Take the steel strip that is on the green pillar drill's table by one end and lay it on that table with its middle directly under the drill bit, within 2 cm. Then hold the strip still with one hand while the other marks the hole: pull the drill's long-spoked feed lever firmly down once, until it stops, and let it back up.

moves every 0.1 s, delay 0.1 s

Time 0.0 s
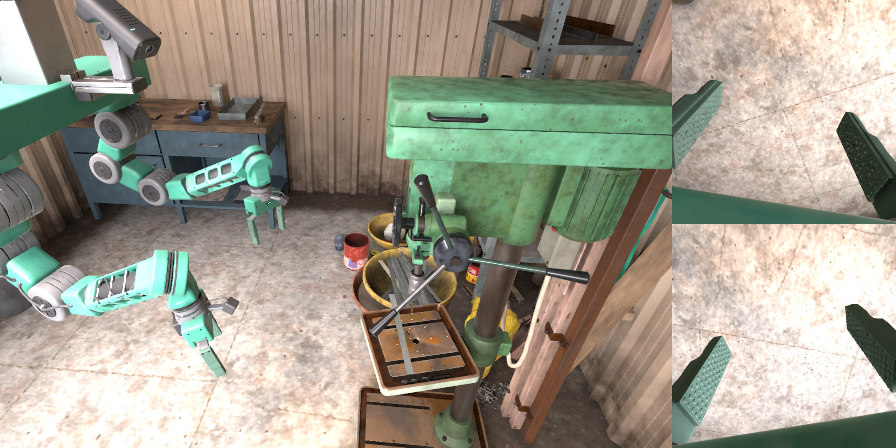C532 R434676394519598506534499406104e339653417 L444677511509599492439499421104e351645535

hold
B503502495
B511506483
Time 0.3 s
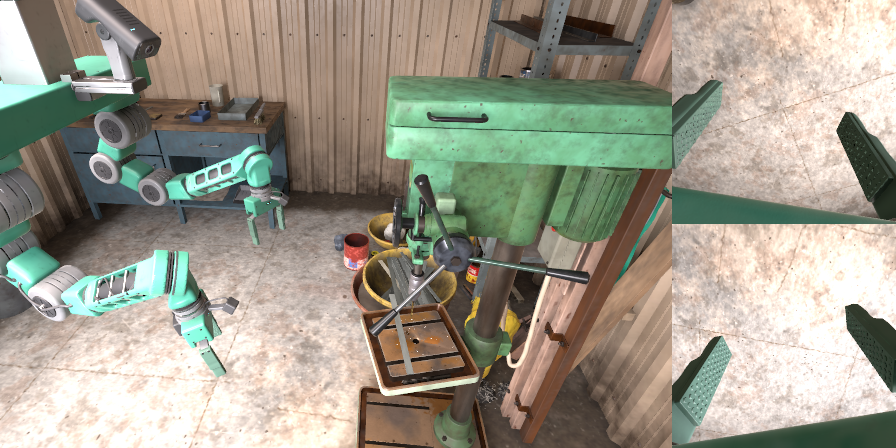C532 R433677394519598506533499406104e339653417 L444677510508599492438499421104e352645535

B522511467
B533515451
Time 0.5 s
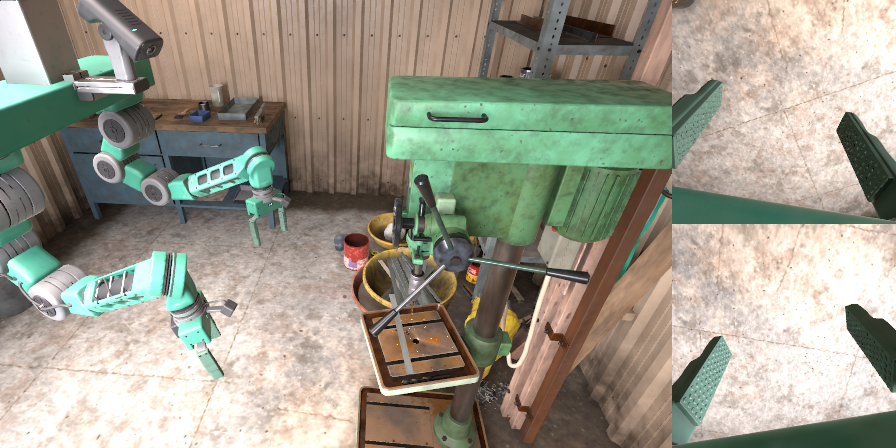C532 R433677391519598505529499404104e341653418 L449677507508599492435499424104e358645536

B541519439
B546521432
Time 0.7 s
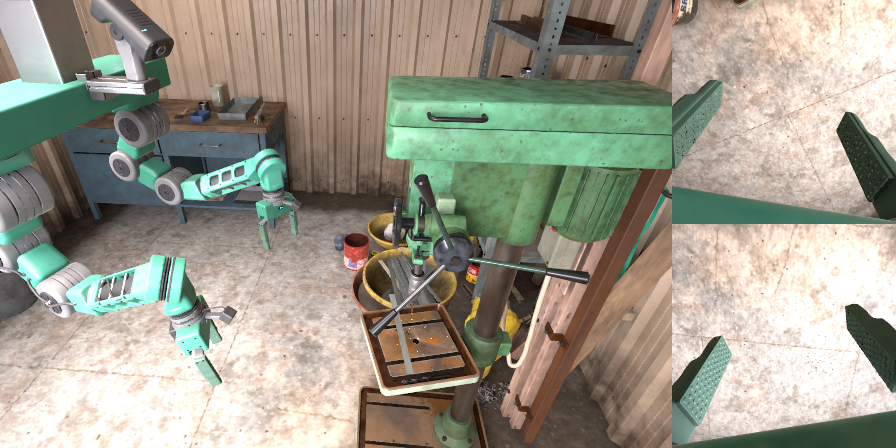C532 R434677387520598504523499403104e342653419 L457677502508599491430499428104e364645536

B548521429
B546520432
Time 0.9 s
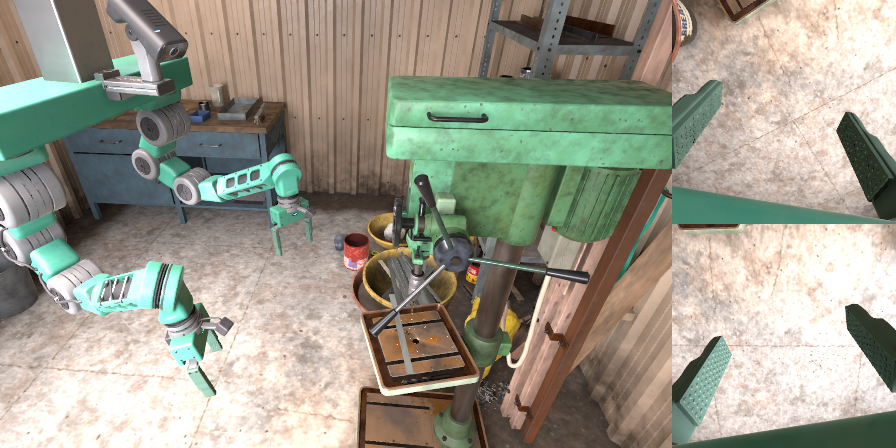C532 R435677379520598501510499401104e348653424 L472677490506599490422499438104e388645536

B540518439
B533515450
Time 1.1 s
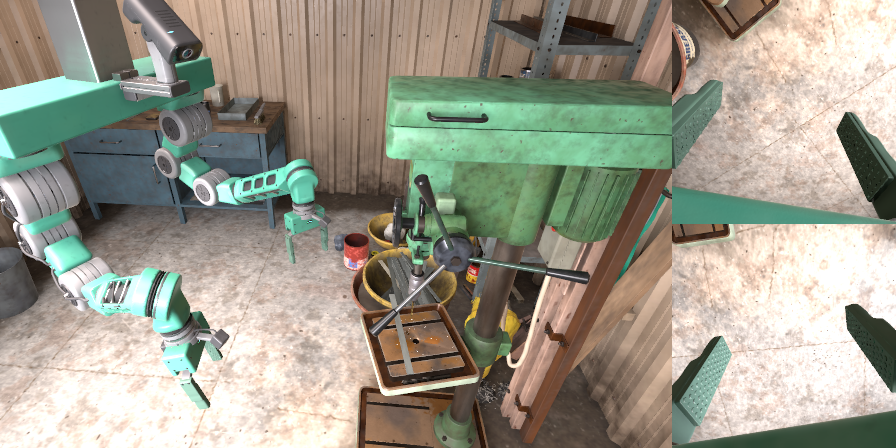C532 R435676374521598500503499400104e350653425 L480676482506599490417499444104e396645535

B523511464
B511506482
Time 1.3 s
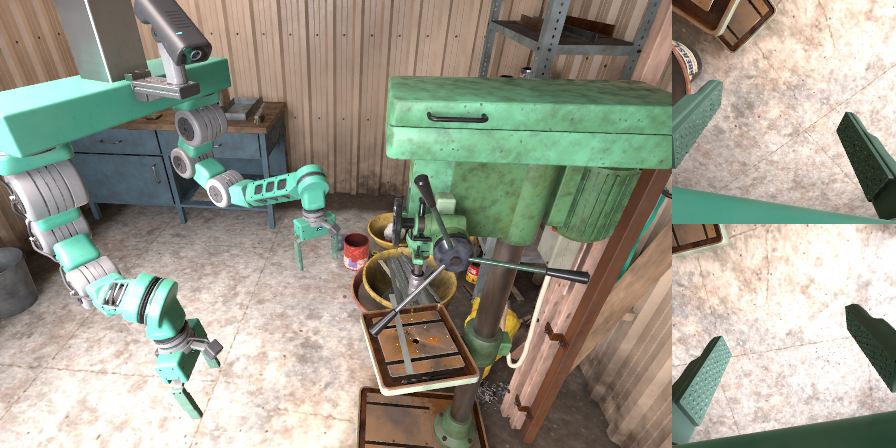C532 R434676369520598498495499400104e355653427 L488676473505599490413499451104e411645531

hold
hold
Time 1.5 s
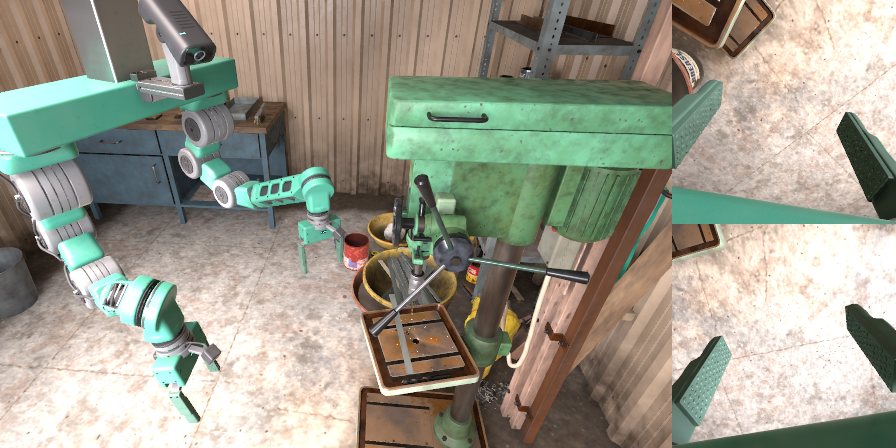C532 R433676369520598498494499400104e355653427 L489676472505599489413499451104e413645531

hold
hold
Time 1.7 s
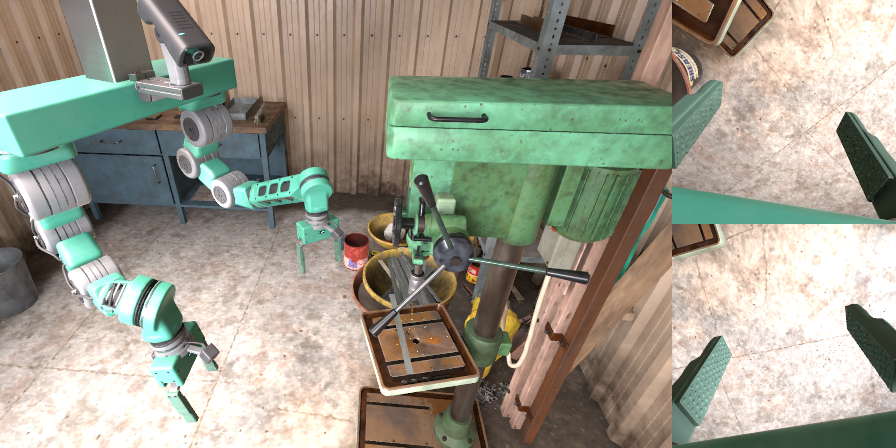C532 R433677369520598498494499400104e355653427 L487677473505599489413499451104e412645531

hold
hold
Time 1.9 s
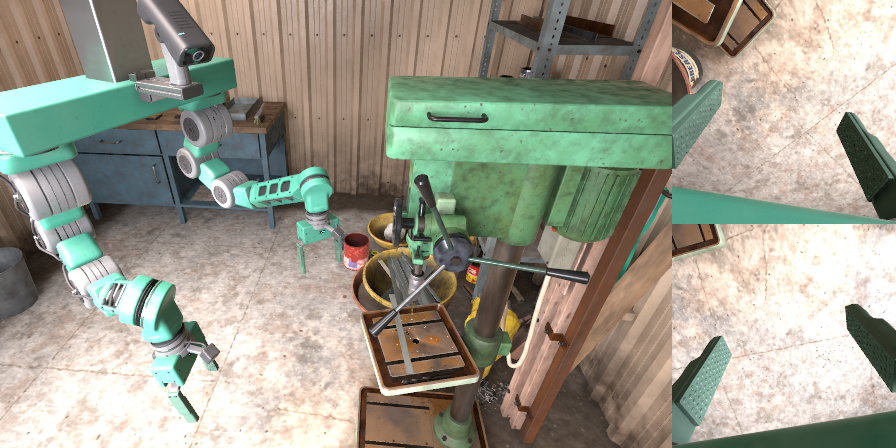C532 R433676369520598498494499400104e355653427 L488677472505599489413499451104e412645531

hold
R500504500e500504500 L500504500e500504500
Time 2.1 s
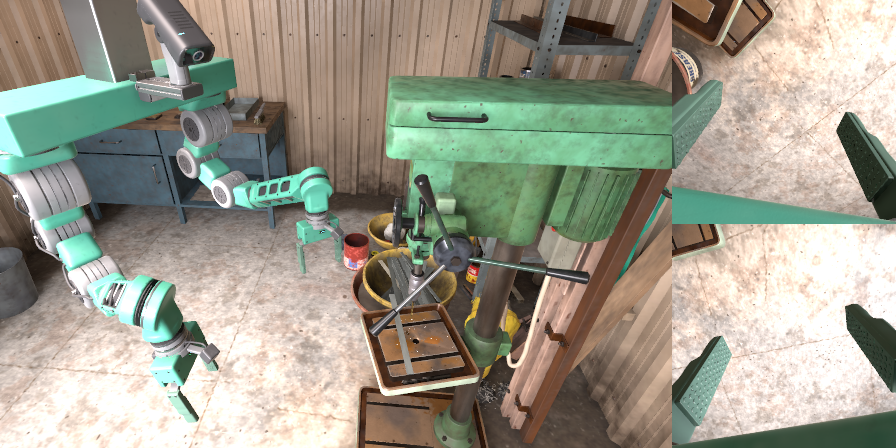C532 R433677369520598498494499400104e355653427 L488677472505599489413499451104e412645531

R500510500e500510500 L500510500e500510500
R500518500e500518500 L500518500e500518500
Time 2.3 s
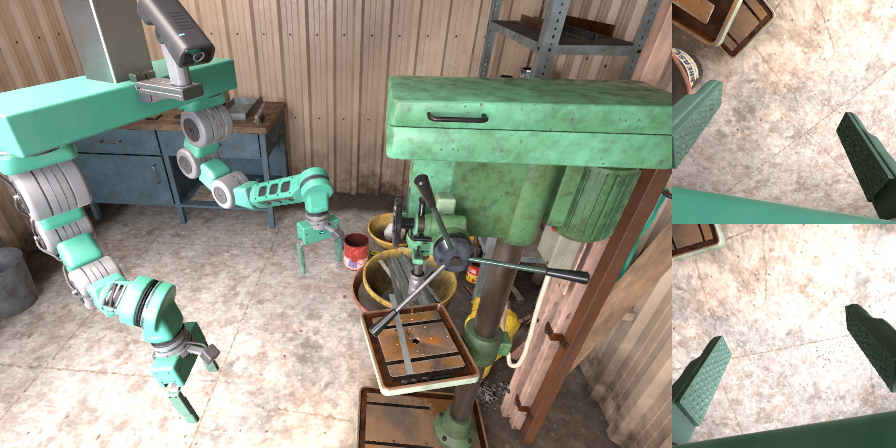C532 R433678369520598498494499400104e355655427 L488678472505599489413499451104e412646531

R500524500e500523500 L500523500e500523500
R500529500e499526501 L500528500e499526501
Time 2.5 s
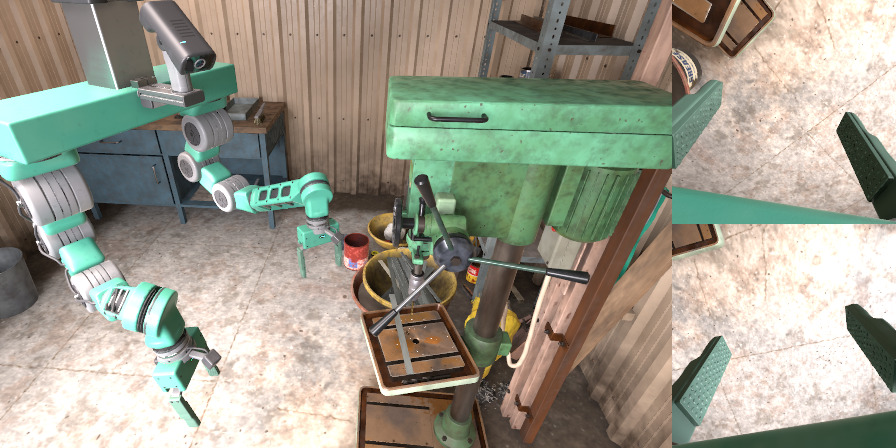C532 R433682369520598498494499400104e355657427 L488682472505599489413499451104e412648531

R500530500e499527501 L500530500e499527501
R500525500e500525500 L500526500e500525500
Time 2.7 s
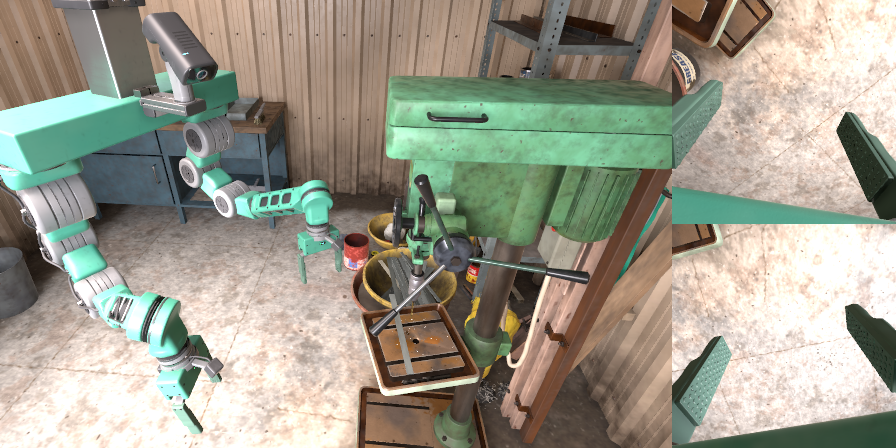C532 R433689369520598498494499400104e355665427 L488689472505599489413499451104e412656531

R500524500e500524500 L500524500e500524500
R500522500e500523500 L500522500e500523500
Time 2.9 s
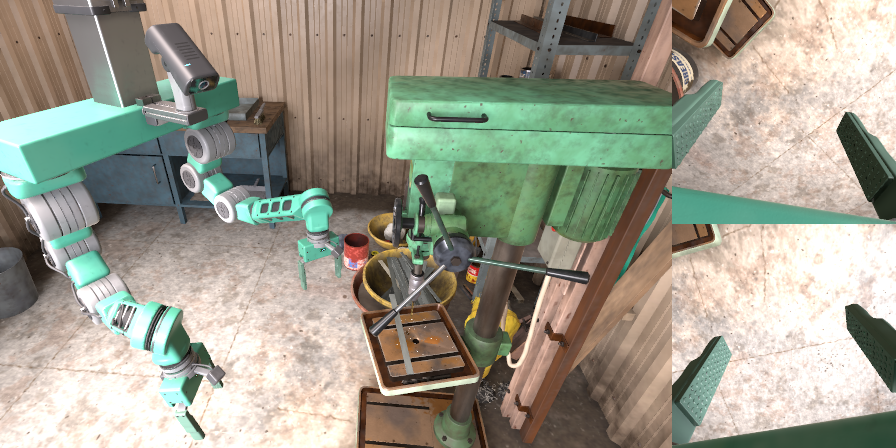C532 R433694369520598498494499400104e355670427 L488694472505599489413499451104e412661531

R500524500e500523500 L500524500e500524500
R500522500e500523500 L500523500e500523500
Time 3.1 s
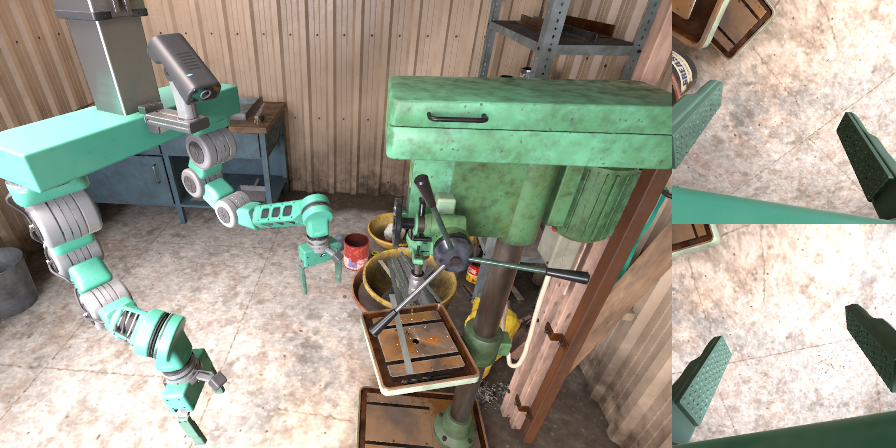C532 R433699369520598498494499400104e355675427 L488699472505599489413499451104e412666531

R500522500e500522500 L500522500e500522500
R500521500e500522500 L500521500e500522500
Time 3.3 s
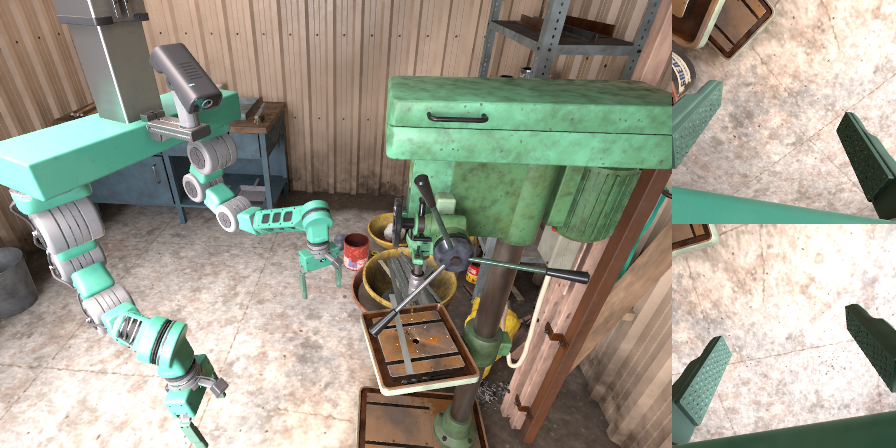C532 R433704369520598498494499400104e355679427 L488704472505599489413499451104e412671531

R500521500e500522500 L500521500e500522500
R500520500e500522500 L500520500e500521500
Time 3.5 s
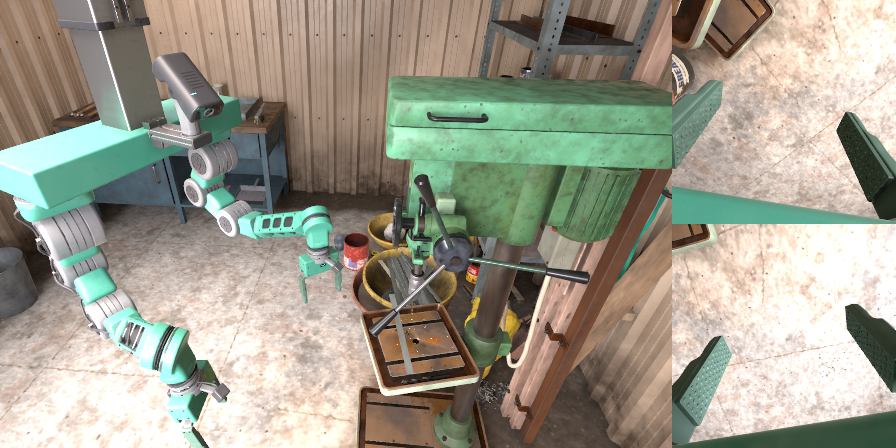C532 R433708369520598498494499400104e355684427 L488708472505599489413499451104e412675531

R500517500e501520499 L500517500e501520499
R500510500e501513499 L500510500e501513499
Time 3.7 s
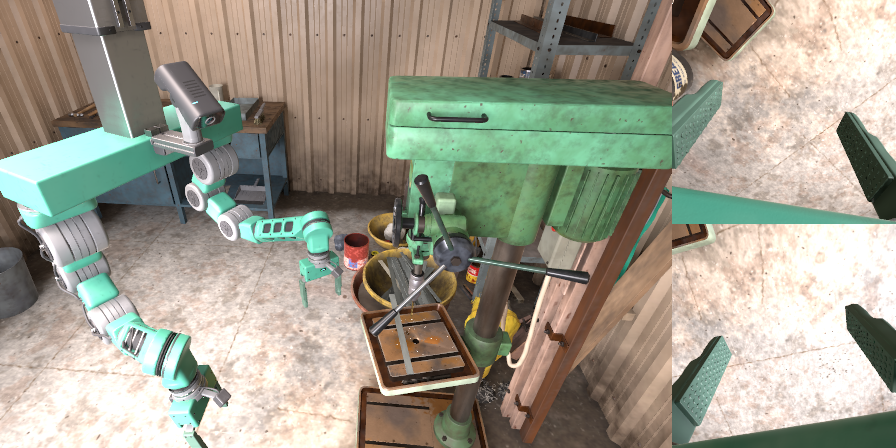C532 R433711369520598498494499400104e355686427 L488711472505599489413499451104e412677531

hold
hold
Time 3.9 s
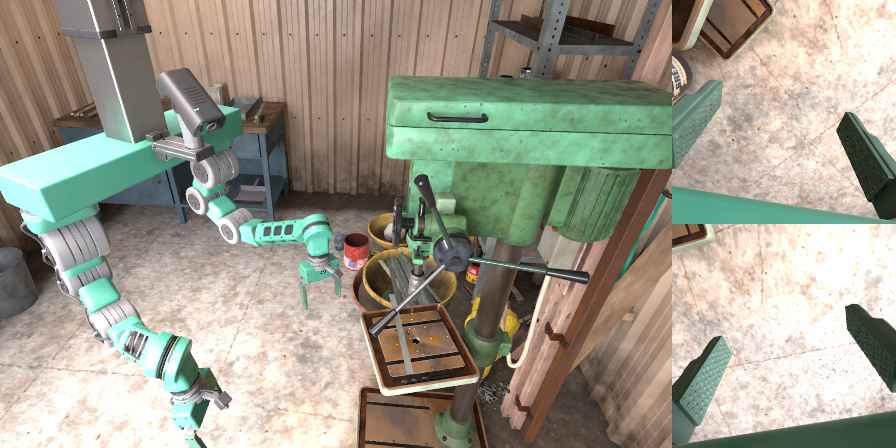C532 R433712369520598498494499400104e355689427 L488712472505599489413499451104e412681531

hold
hold
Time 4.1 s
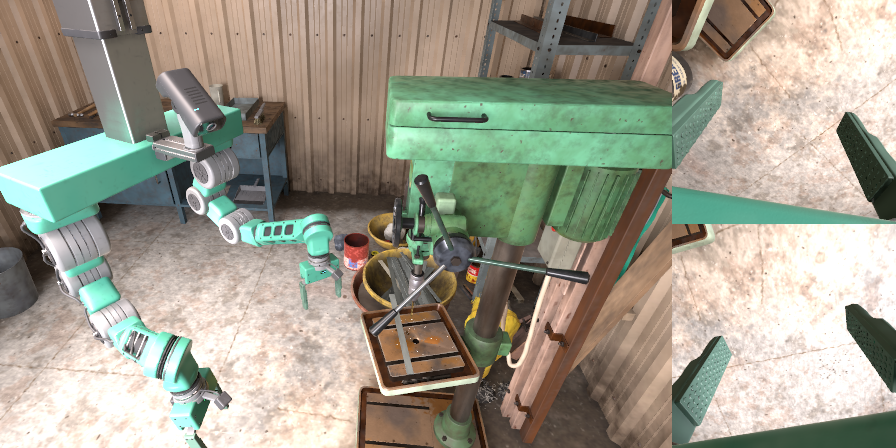C532 R433712369520598498494499400104e355689427 L488713472505599489413499451104e412681531

hold
R506498498496500500500 L503504502501498497500
R512495496492499501500 L507507504503495494500
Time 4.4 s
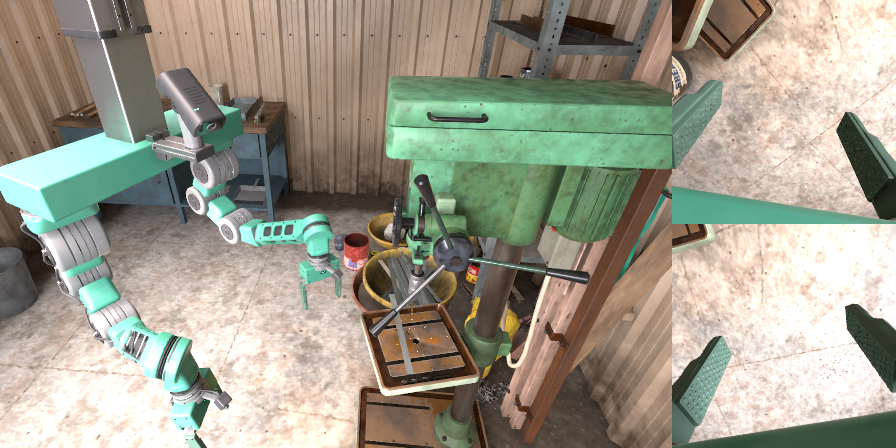C532 R433712369520598497494499400104e355689427 L488713472505599489413499451104e412681531

R519492494487498501500 L510510505505493490500
R523489493484498501500 L513511506505491488500
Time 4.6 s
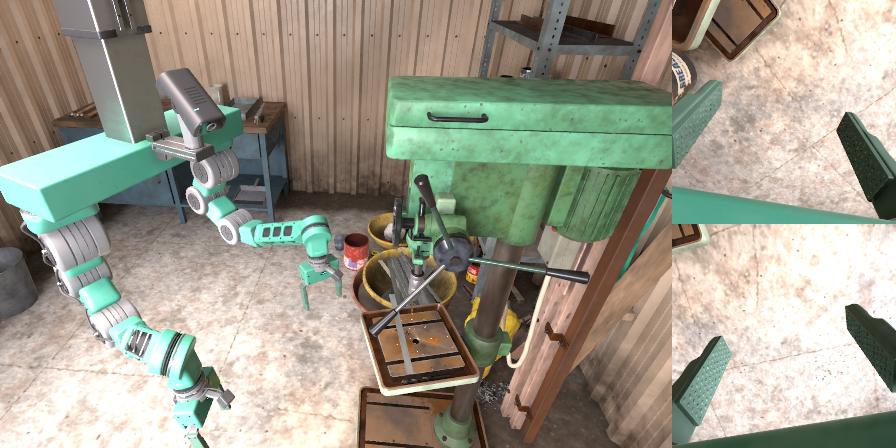C532 R436711368519598491495492400104e357689427 L489714473510599492415505448104e411683532

R528485494481498500500 L514511507504490485500
R531481495480499499500 L515509508504490484500
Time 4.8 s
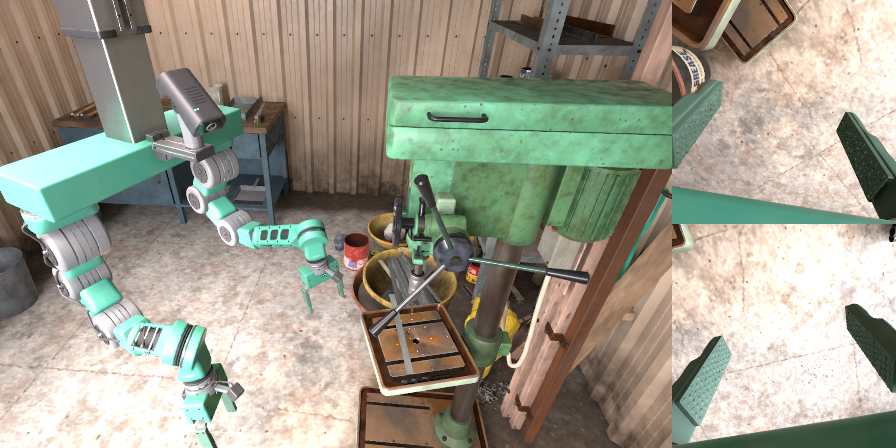C532 R440710367519597483496483402104e358690427 L491716474517598496418512444104e410684532

R531479496480499497500 L516506507503490483500
R530477496480499497500 L518504506501490482500
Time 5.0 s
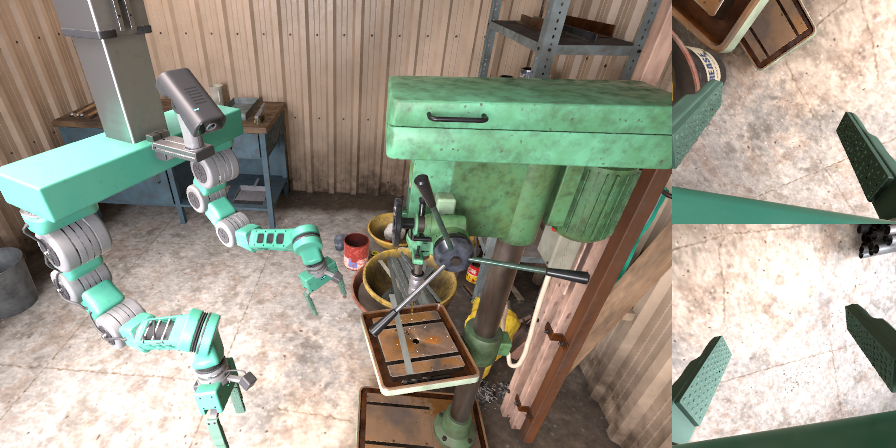C532 R446706366520593470497470405104e360690427 L494718476528596500424522439104e407686533

R529476497480499496500 L518502507499491481500
R528476498480500496500 L518500507499492481500
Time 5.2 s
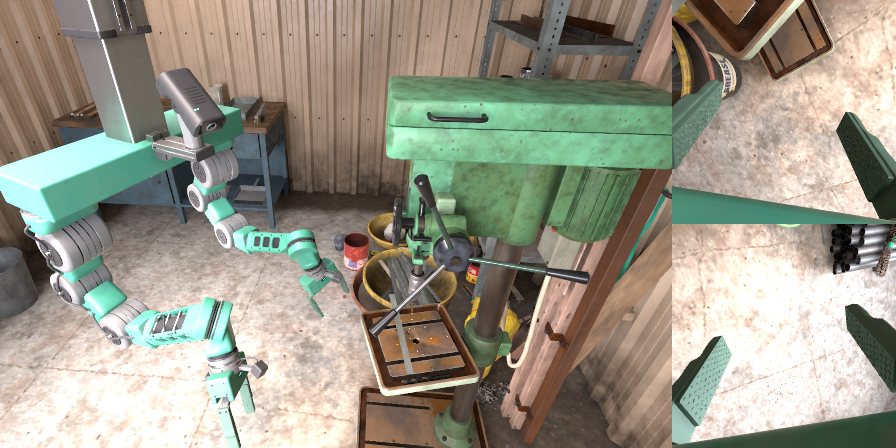C532 R453700365523586454497454412104e363690428 L499719477543590504434534433104e404690536

R525476499480500495500 L519497507498493481500
R523475499480500495500 L520495507496493481500
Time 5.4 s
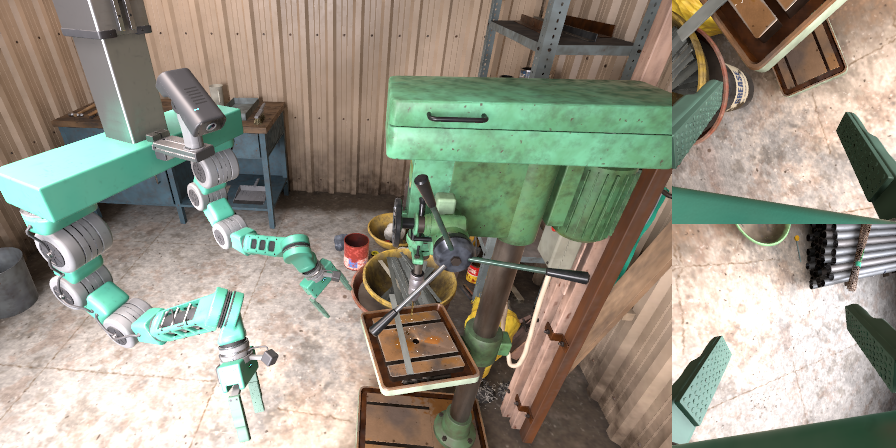C532 R459695365525578443495442419104e365691429 L502719479554584507443542429104e402692538

R521474499480500494500 L520494507495494481500
R519475500480501494500 L520492508494496481500
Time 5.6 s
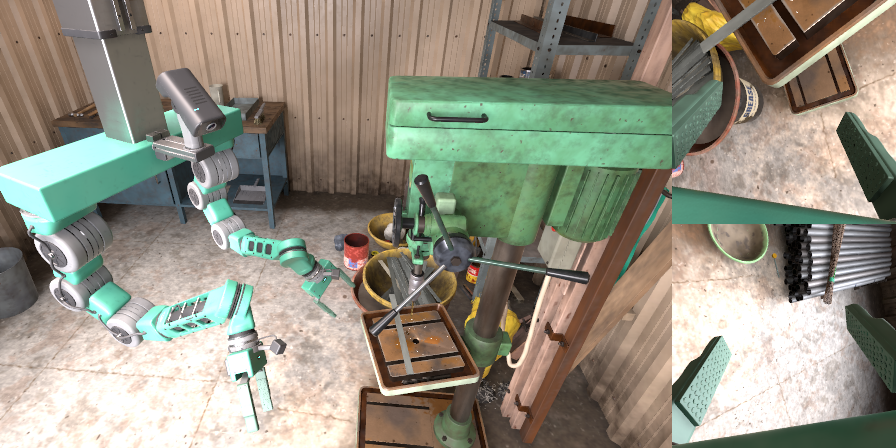C532 R464690365528568432493431428104e366692430 L507717481564576507453547425104e399694540

R517475500480501494500 L522491508494497481500
R517474501480500494500 L523491510493498481500
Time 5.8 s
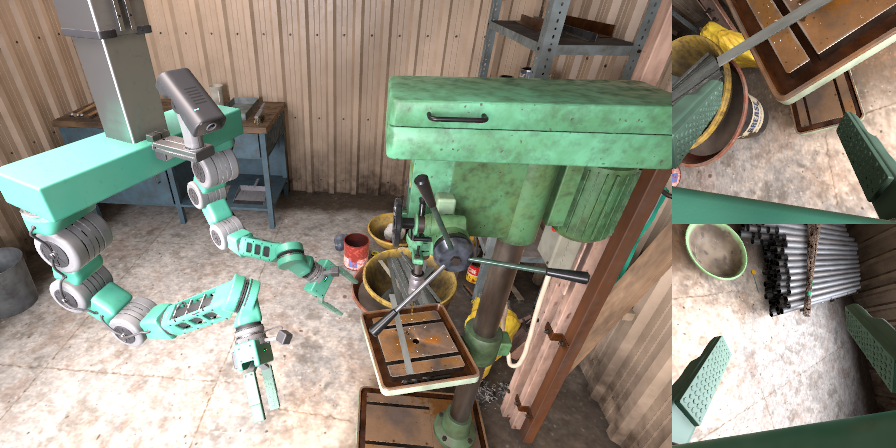C532 R466686365530560426490425435104e366692431 L510716482571570506459549423104e398695541

R515474501480499494500 L524491510493499481500
R514473501480499494500 L525490512492501481500
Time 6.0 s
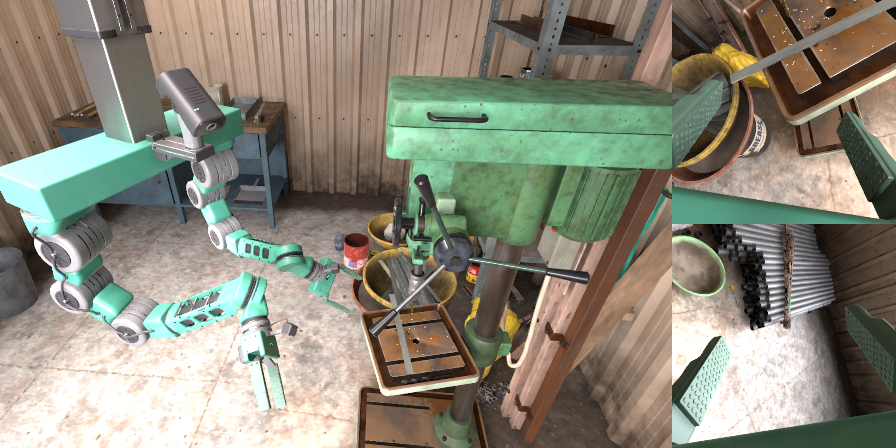C532 R470681365532548418486417446104e366693432 L514714484580560505467550420104e396696543

R513475502480499494500 L527490513492502481500
R513474503480498494500 L528492515492503481500
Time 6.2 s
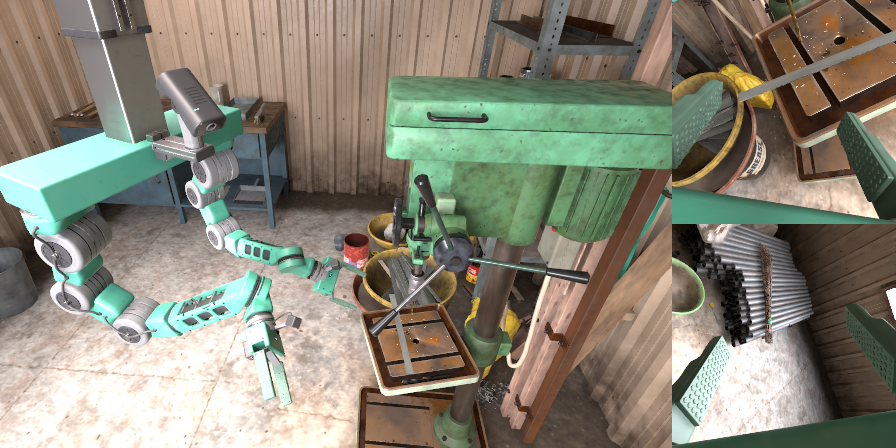C532 R473675365534534413483411458104e366694433 L519712486587549502473550417104e393698545

R514474505481497495500 L528494516492505481500
R514473505480496495500 L529496517492507481500
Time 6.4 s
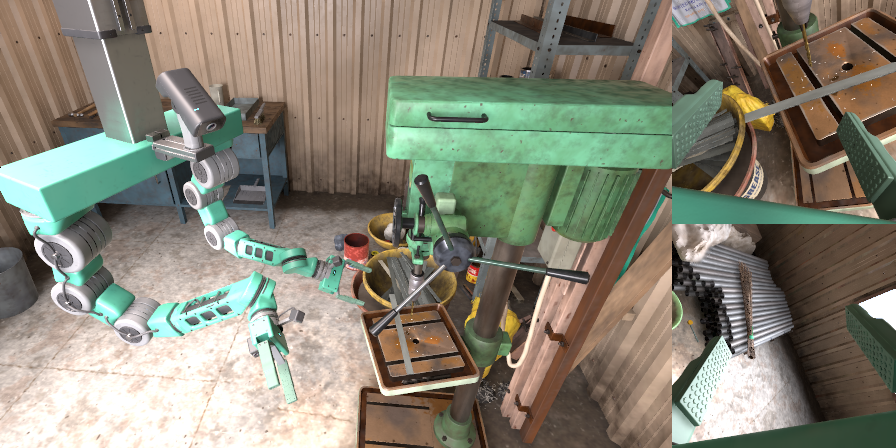C532 R476669366537517409478406474104e366695434 L526710490594535497479548415104e390700547

R515474506480495496500 L530498519492508483500
R515475508480494497500 L531500520493510483500
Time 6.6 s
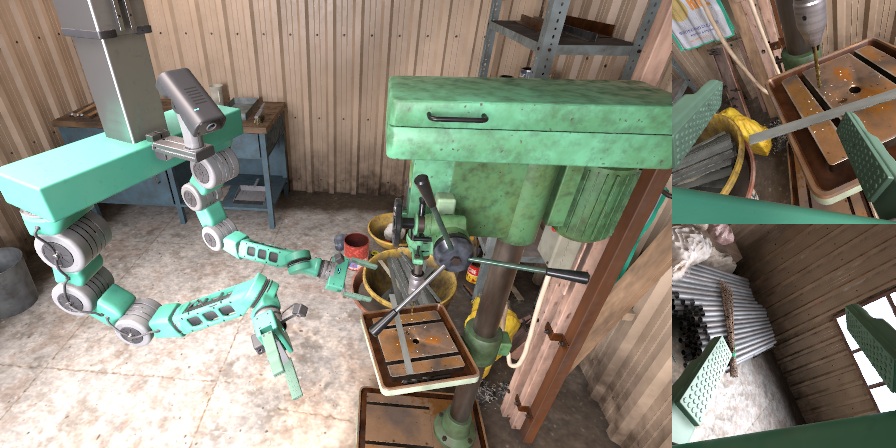C532 R478664367539507408476404483104e366696434 L531710493596525492481546413104e389700547

R517473509481493497500 L530501521494511483500
R518475509481493498500 L528502521495512484500
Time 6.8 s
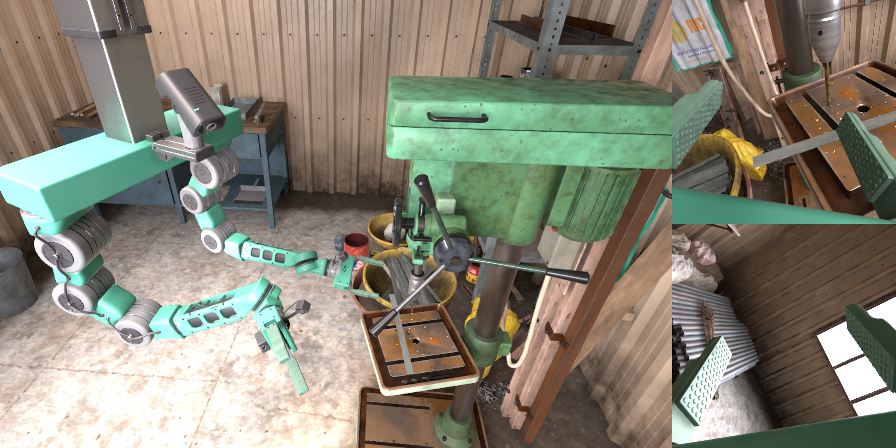C532 R481659368543493410475403496104e366697434 L537710497598513485480544412104e389702545

R520475509481492499500 L527500520495513485500
R521475509482491500500 L525498519496514485500
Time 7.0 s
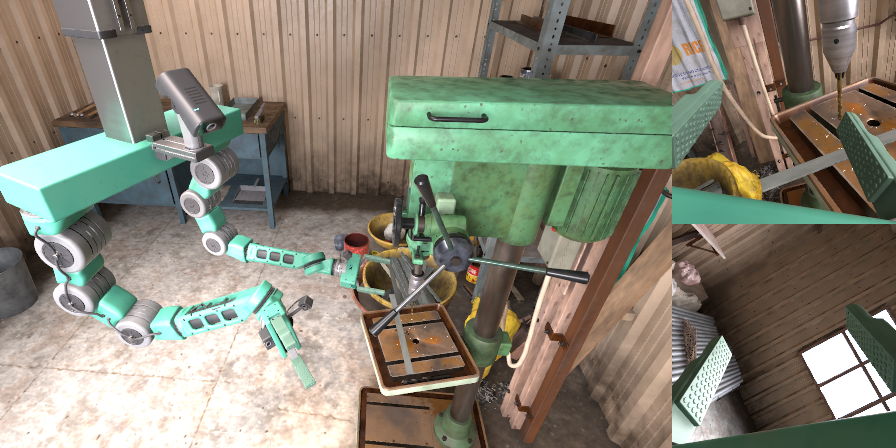C532 R486653371548478415473404510104e367697434 L544711502597499474477543413104e393703542

R524475509482490501500 L522496516497516487500
R525475508482490502500 L518496513498517488500
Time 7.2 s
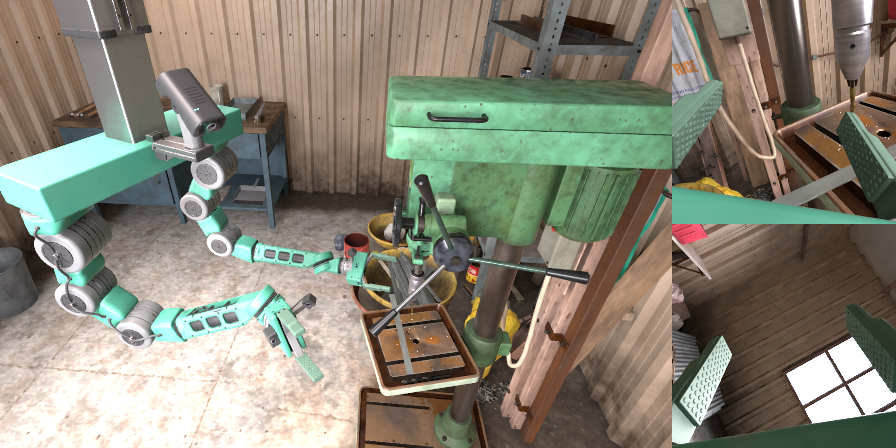C532 R490648373553467422472406520104e368697433 L549710506593489465473543414104e399702541

R527474507482489503500 L515494509498519490500
R527472506483488504500 L513494506499519493500
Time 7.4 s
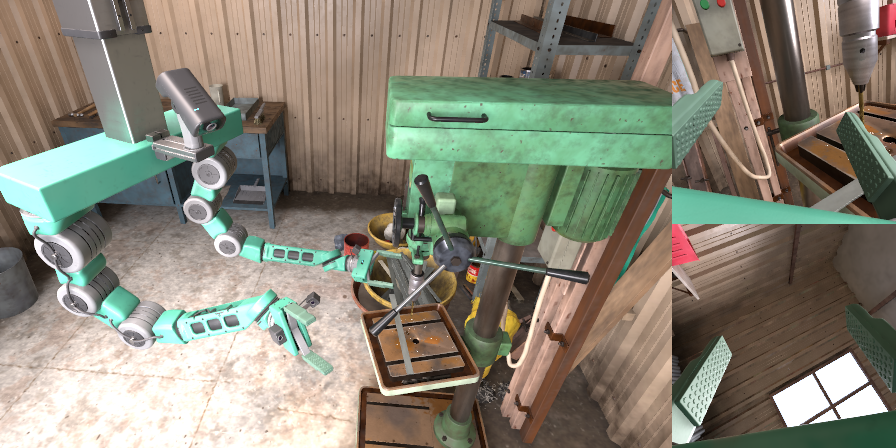C532 R495643374559459430471409530104e370697432 L553709509587481454466544417104e407702541

R528470504484488505500 L510494502501520496500
R528467501484489506500 L507495499502520498500
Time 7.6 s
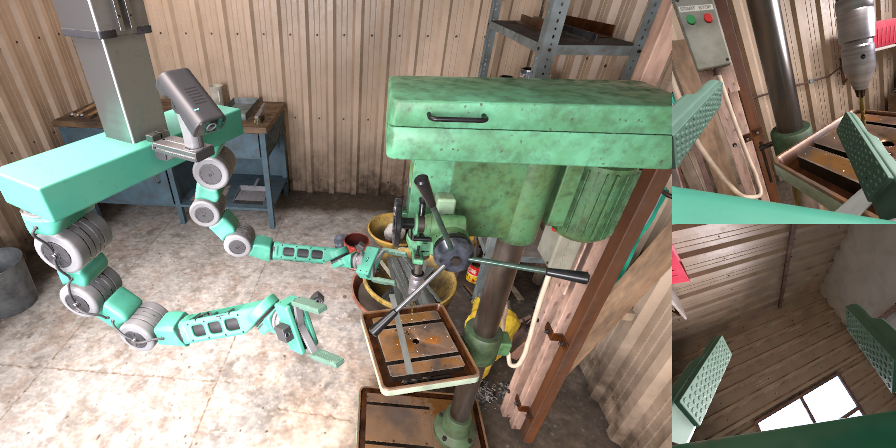C532 R500638375564454438471411536104e371697431 L554708510581478446459545420104e411702541

R528462499484489506500 L504496497503520500500
R526458497484488507500 L502496495503520503500
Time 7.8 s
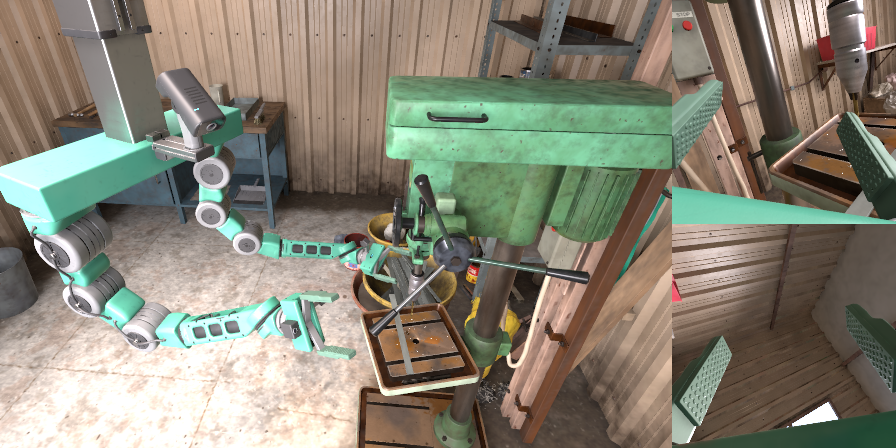C532 R507630376571450451471416545104e377694428 L556707510570477432447547429104e422700544

R523453497484488507500e512490489 L501498494504519505500e533484508
R519449497484489507500e523476479 L499499493505519507500e519489505
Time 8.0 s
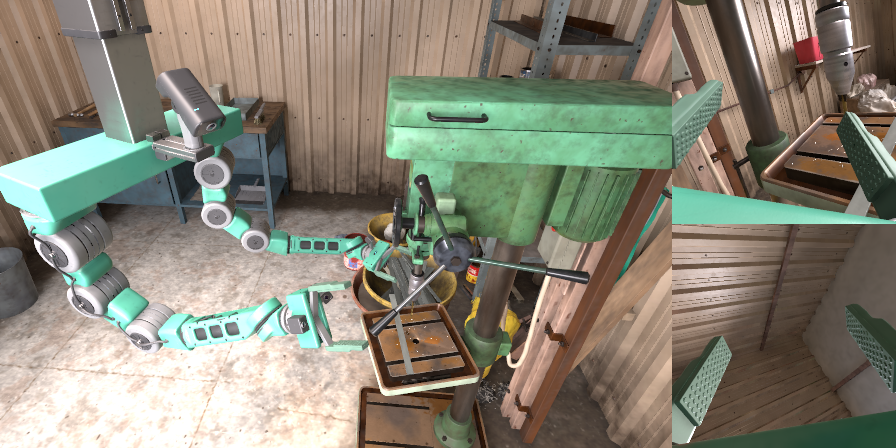C532 R511624376576448460471419551104e379692426 L557707509563479425439547436104e425699544

R516444500483489506500 L498500494507517509500
R514443500483490508500 L497500495508517510500
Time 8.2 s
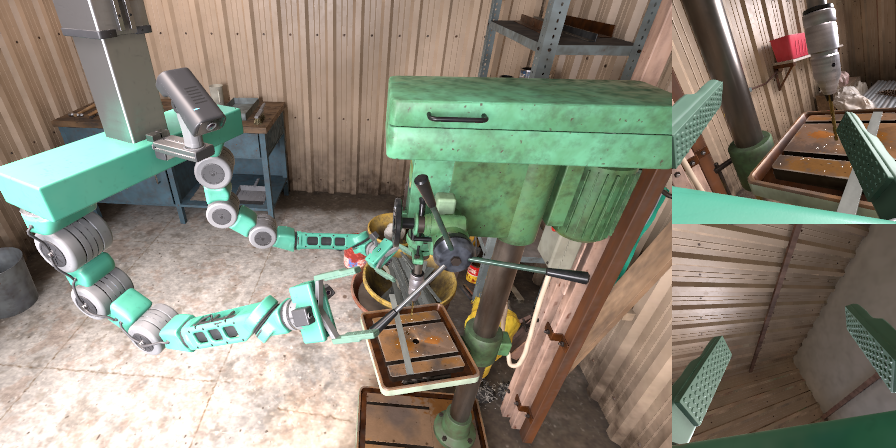C532 R516611375581448474470425559104e386686420 L556706507551486415427545449104e433696547

R510440504483490508500 L498501496508515511500
R506443508483490508500 L497502497509514512500
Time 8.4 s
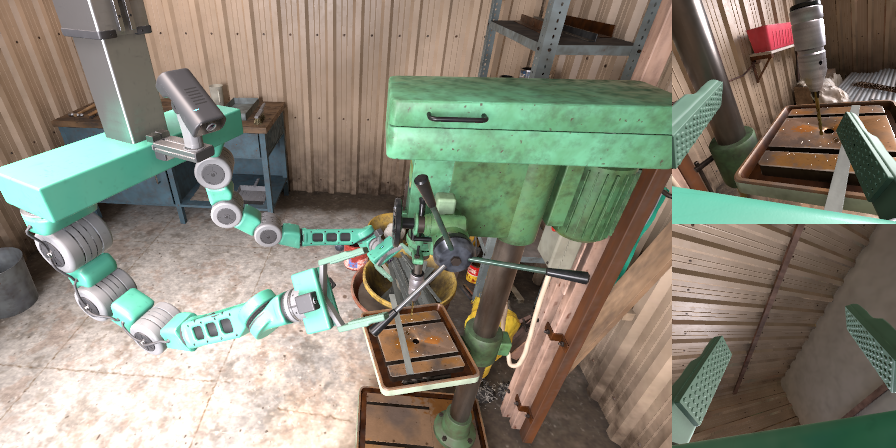C532 R519600376586450486470431566104e391679415 L556707506542495409419542460104e439692548

R503445512483491508500 L496503499510512513500
R502448514483492508500 L496502500511511514500
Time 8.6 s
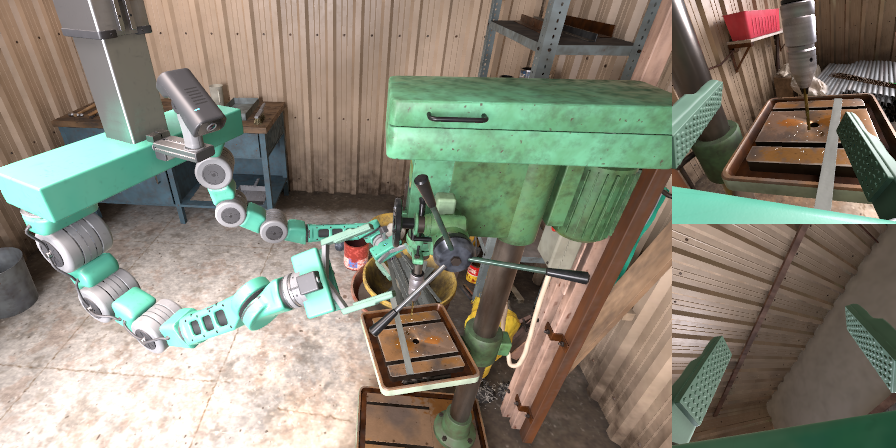C532 R520589377589454498469437571104e395672411 L555707506533504406412537470104e443689549

R502451518483492509500 L496503502511509515500
R502457520484493511500 L496502503512508514500
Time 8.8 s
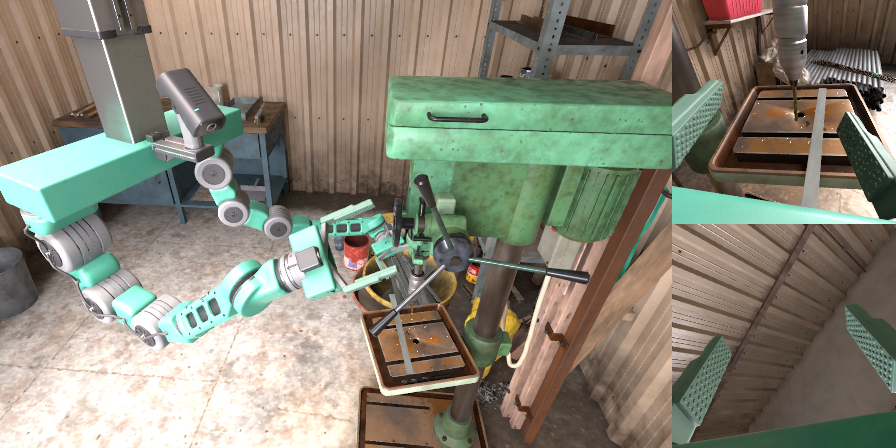C532 R520578381591459508468445577104e399663408 L554708506526514404407529479104e447686550

R502465523485494513500 L496503505513507514500
R503471524486495514500 L496502507513506514500
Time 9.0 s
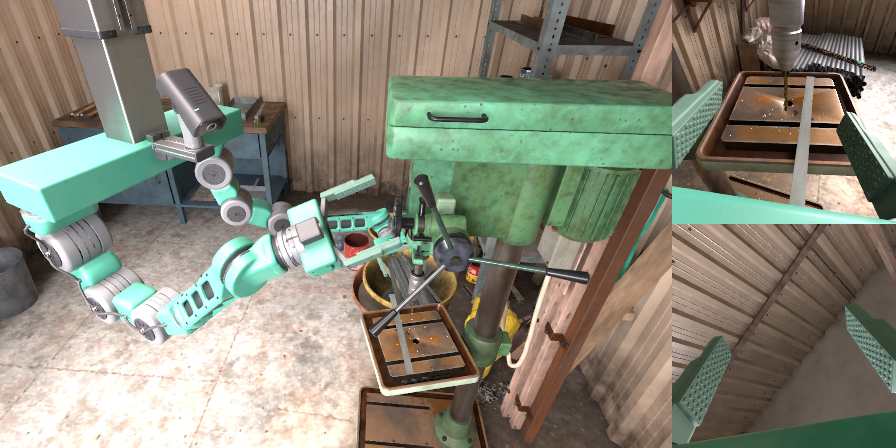C532 R521570385593468517468451581104e402654406 L553708507519524405403521486104e450682550

R506478523488496514500 L497502509512504514500
R507485521489497513500 L498501509512503512500
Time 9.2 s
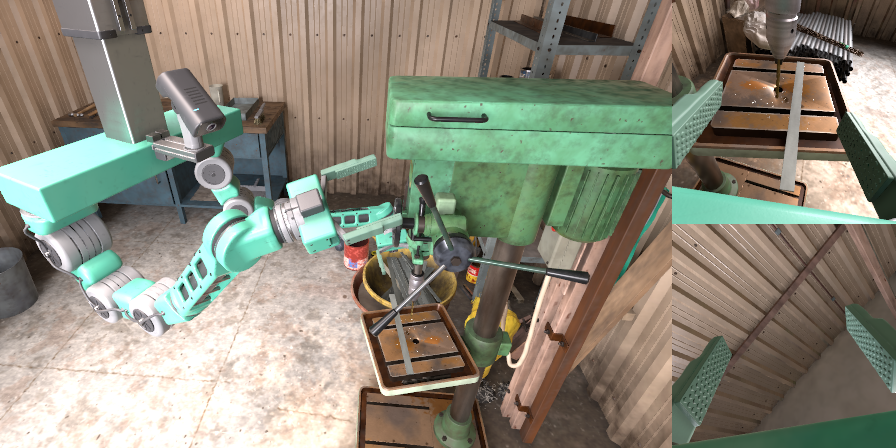C532 R521565389595479522470456585104e404645405 L553709508512534407401512492104e453679551

R506492516492499511500 L498501508510502509500
R504496511495500509500 L498501506508501507500
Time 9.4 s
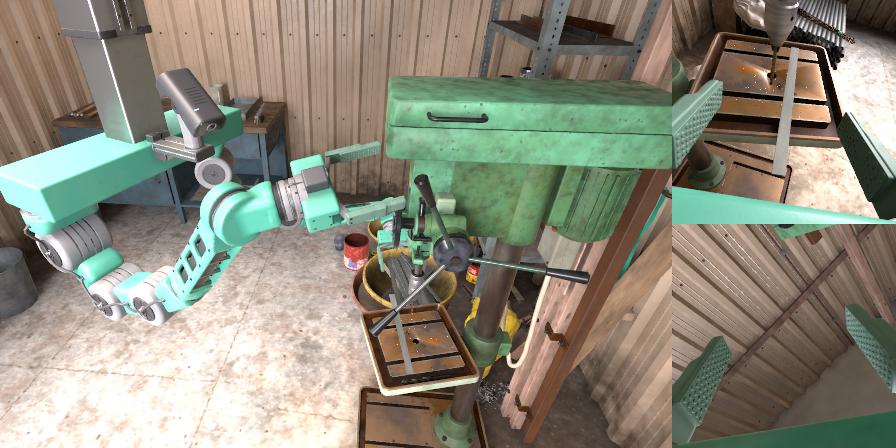C532 R523562394596488525472460587104e406639406 L552709510508542409400505494104e455676551

R502499506497500506500 L498501504
hold
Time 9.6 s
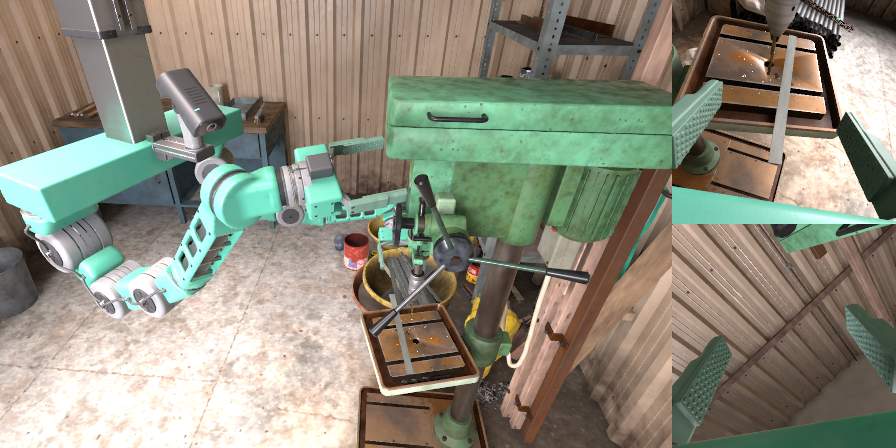C532 R524561396597495525475461588104e407636406 L552709511505546412400500494104e456675551

R500500500
L500500500500500500500
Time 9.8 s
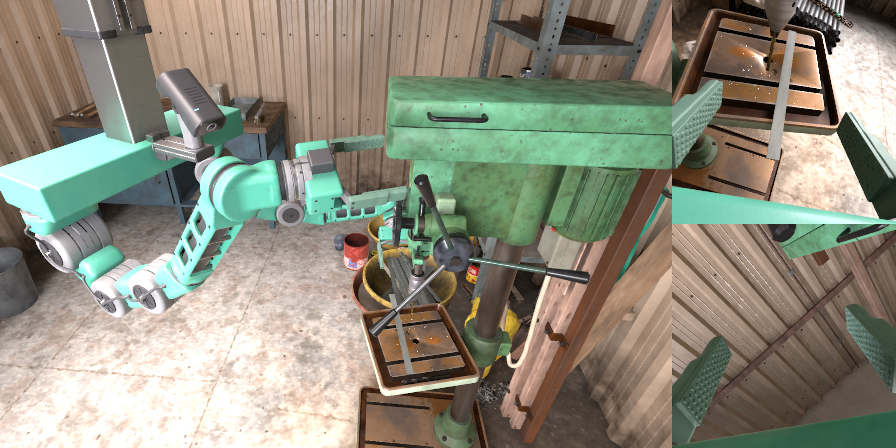C532 R524561396597496525475461589104e407635406 L552709512505547412400500494104e456675551

Re494496504 Le501491500
Re494496504
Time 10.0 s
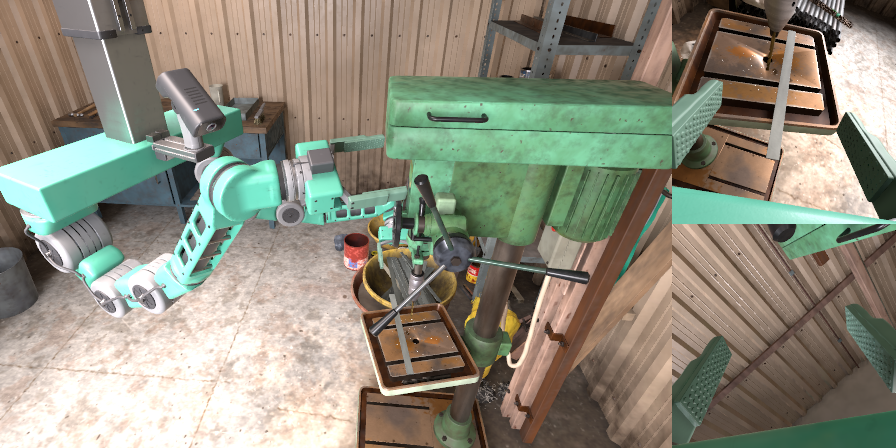C532 R524561396597496525475461589104e406635406 L552709512505547412400500494104e456674551

hold
hold
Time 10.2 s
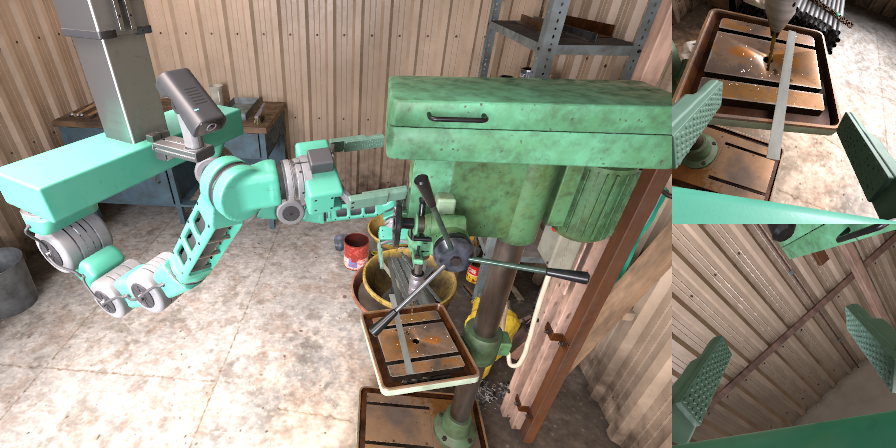C532 R524561396597496525475461589104e406634407 L552709512505547412400500494104e456673551

hold
R501500503500500502500 L498514496502500500460
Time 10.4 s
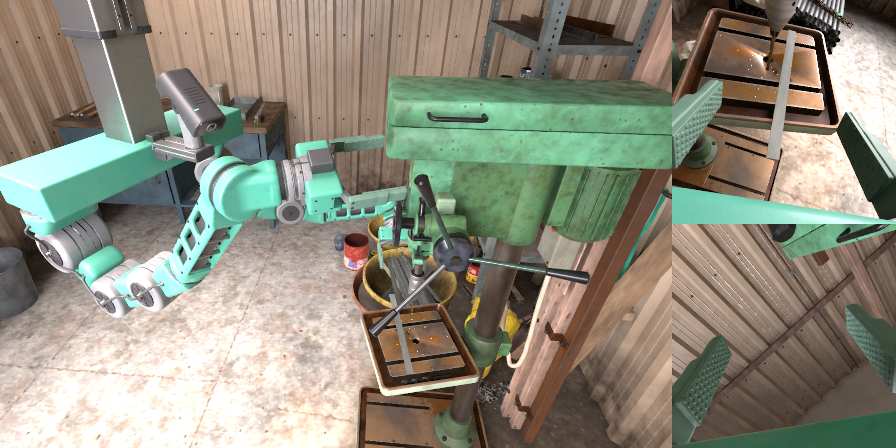C532 R524561396597496525475461589104e406634407 L552709512505547412400500494104e456673551

R501500505499501505500 L497529493504500500460
R502499508498501507500 L494544489506500501460
